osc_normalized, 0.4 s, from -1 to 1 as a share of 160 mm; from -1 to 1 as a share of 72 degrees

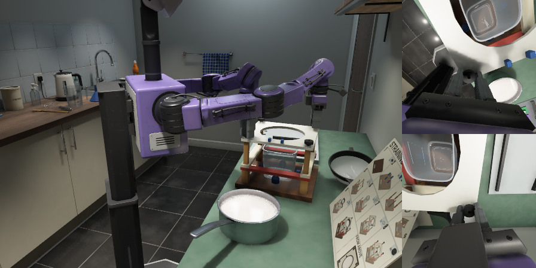R 651 -189 219, 0 1 -100, 49 87 1, 27. L 345 -193 219, 0 0 -100, 18 -98 0, 29. Base. Camera -156 -1123 578, 31 89 -32, 94 -33 -2

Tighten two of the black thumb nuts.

[0.005, 0.003, -0.001, -0.006, -0.001, -0.243, 0.99, 0.000, 0.000, 0.000, 0.000, -0.001, -0.245, 1.00, 0.000, 0.000, 0.000]
